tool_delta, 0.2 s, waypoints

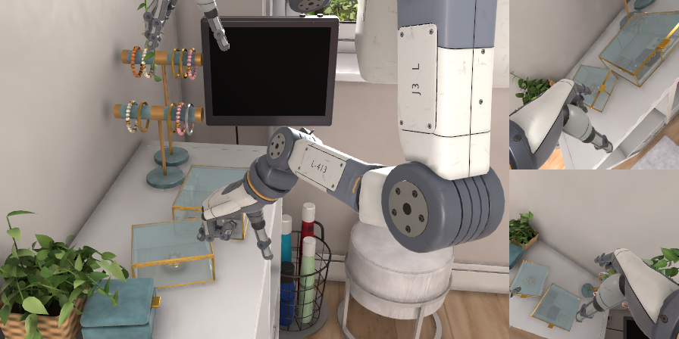R -109 228 838, 0 100 0, -99 0 12, 96, tips 15 -12 123, 21 106 124, 4 106 125, -13 107 122, -28 104 102. L -36 514 678, 0 100 0, 91 0 -41, 72, tips 15 12 123, 15 -106 124, 6 -44 74, -10 -40 66, -21 -39 60. Camera 589, 0 49 87, 100 0 0

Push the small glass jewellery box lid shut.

R500500500 L488503470499500500500t500499500i500500500m500500500l500500499
